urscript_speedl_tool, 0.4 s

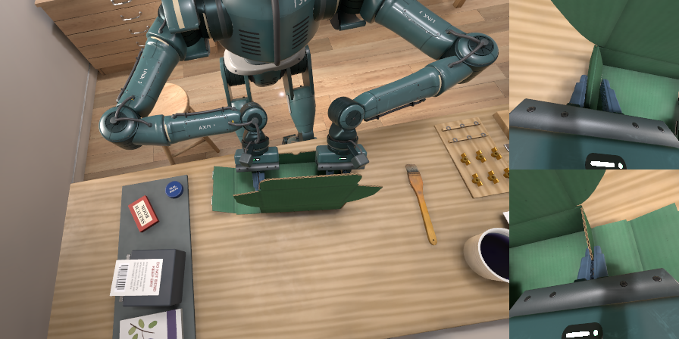R -43 657 219, 2 76 -65, -100 0 -3, 2. L 159 647 216, -1 82 -57, -100 0 1, 25. Base. Camera 680, -8 91 40, 100 9 0

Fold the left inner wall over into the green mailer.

speedl(in_tool([0.000, 0.000, 0.000, 0.00, 0.00, 0.00]), a=5) # right
rq_move(255) # right
speedl(in_tool([-0.002, -0.005, 0.002, 0.01, 0.08, 0.00]), a=5) # left
rq_move(234) # left
set_base([0.000, 0.000, 0.000])
